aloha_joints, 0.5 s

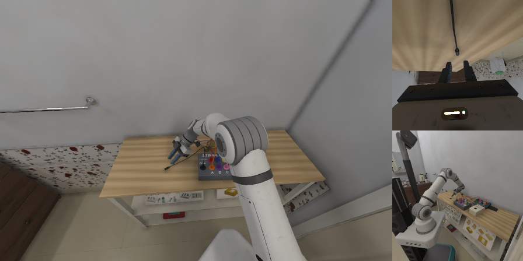R joints -65 47 85 48 69 51, 168 596 62, -69 16 -71, -22 -98 0, 28. Torso joints 407. Base. Head 46 43. Camera -19 210 663, 51 53 -68, 72 -69 0
[-1.133, 0.828, 1.479, 0.836, 1.202, 0.888, 0.25, 0.407, 0.000, 0.000, 0.000, 0.804, 0.754]

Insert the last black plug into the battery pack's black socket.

[-1.168, 0.860, 1.513, 0.879, 1.132, 0.854, 0.25, 0.407, 0.000, 0.000, 0.000, 0.804, 0.754]
